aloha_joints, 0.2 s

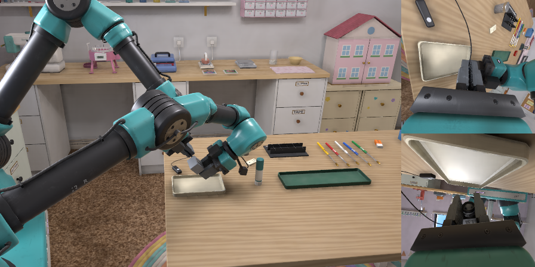R joints -23 76 46 18 101 27, 633 109 868, -73 26 -63, -10 -96 -27, 24. L joints -15 35 115 76 -34 0, 598 149 930, 66 14 -74, 74 -26 62, 4. Camera 232 -782 1433, 37 84 -41, 92 -40 0
[-0.260, 0.611, 2.002, 1.318, -0.596, 0.007, 0.05, -0.402, 1.335, 0.801, 0.320, 1.767, 0.474, 0.26]

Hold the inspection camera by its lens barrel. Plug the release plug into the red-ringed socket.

[-0.271, 0.617, 2.001, 1.322, -0.600, 0.013, 0.00, -0.404, 1.336, 0.798, 0.324, 1.766, 0.488, 0.00]
